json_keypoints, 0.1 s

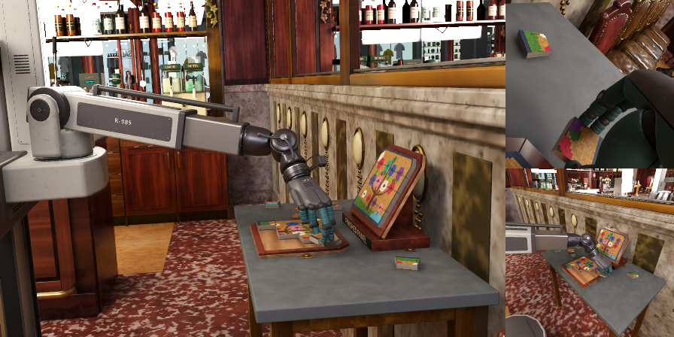R 652 -340 57, 11 -2 -99, 18 -98 4, 36, tips 16 18 122, 24 69 123, 7 69 123, -8 29 64, -17 31 57. Base. Camera 313 -1484 410, 16 97 -16, 98 -17 -4
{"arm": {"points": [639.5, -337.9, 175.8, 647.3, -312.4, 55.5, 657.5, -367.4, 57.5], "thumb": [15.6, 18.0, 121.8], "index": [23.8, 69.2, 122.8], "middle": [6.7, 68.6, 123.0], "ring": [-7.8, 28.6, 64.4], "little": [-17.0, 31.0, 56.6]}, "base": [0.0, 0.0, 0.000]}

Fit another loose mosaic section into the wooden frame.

{"arm": {"points": [633.4, -322.3, 174.5, 640.7, -306.8, 54.0, 659.5, -343.3, 57.4], "thumb": [17.2, 37.9, 117.1], "index": [22.8, 60.2, 121.1], "middle": [5.9, 58.2, 119.6], "ring": [-7.9, 28.6, 63.0], "little": [-16.6, 31.0, 57.1]}, "base": [0.0, 0.2, 0.000]}
